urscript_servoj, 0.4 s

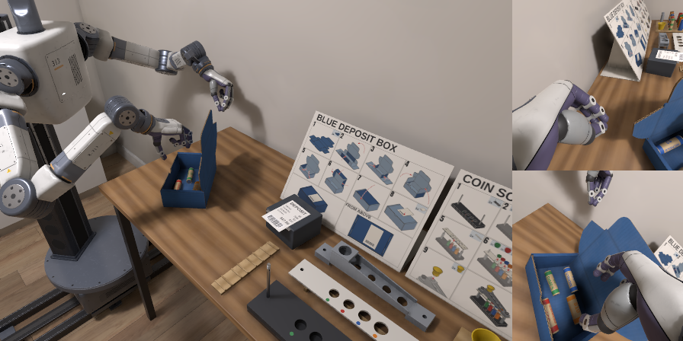R joints 37 42 -25 116 66 -77 -5, 527 -163 953, 12 12 -99, 64 75 16, 63, tips 15 8 124, 23 86 126, 6 87 125, -10 40 66, -22 39 60. L joints 55 39 -48 106 49 -67 63, 616 94 976, 8 -50 -86, -100 -2 -8, 0, tips 16 -43 124, 23 -53 125, 6 -50 125, -10 -41 61, -21 -40 55. Torso joints 654. Base. Camera 914 -1066 1553, -12 80 -58, 99 15 0
servoj([0.6434, 0.7382, -0.4278, 2.0319, 1.1532, -1.3472, -0.0903]) # right
rq_move(87) # right
set_thumb([0.015, 0.008, 0.124]) # right
set_index([0.023, 0.086, 0.126]) # right
set_middle([0.006, 0.087, 0.125]) # right
set_ring([-0.010, 0.040, 0.066]) # right
set_little([-0.022, 0.039, 0.060]) # right
servoj([0.9588, 0.6768, -0.8305, 1.8540, 0.8573, -1.1675, 1.0940]) # left
rq_move(255) # left
set_thumb([0.016, -0.043, 0.124]) # left
set_index([0.023, -0.053, 0.125]) # left
set_middle([0.006, -0.050, 0.125]) # left
set_ring([-0.010, -0.041, 0.061]) # left
set_little([-0.021, -0.040, 0.055]) # left
set_torso([0.654])
set_base([0.000, 0.000, 0.0000])

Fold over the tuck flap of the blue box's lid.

servoj([0.7567, 0.6672, -0.4321, 2.1914, 0.7725, -1.4816, 0.4245]) # right
rq_move(120) # right
set_thumb([0.015, 0.014, 0.124]) # right
set_index([0.023, 0.079, 0.126]) # right
set_middle([0.007, 0.079, 0.125]) # right
set_little([-0.021, 0.039, 0.060]) # right
set_thumb([0.016, -0.047, 0.122]) # left
set_index([0.024, -0.051, 0.124]) # left
set_middle([0.006, -0.049, 0.125]) # left
set_ring([-0.010, -0.041, 0.060]) # left
set_little([-0.020, -0.040, 0.056]) # left
